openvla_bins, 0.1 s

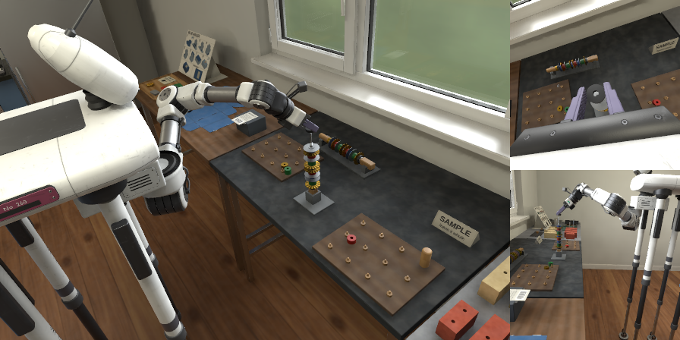R 177 -142 1147, 70 30 65, 48 47 -74, 32. Base. Camera 902, -13 -80 -58

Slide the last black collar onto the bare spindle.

128 130 129 128 128 128 64 128 128 128
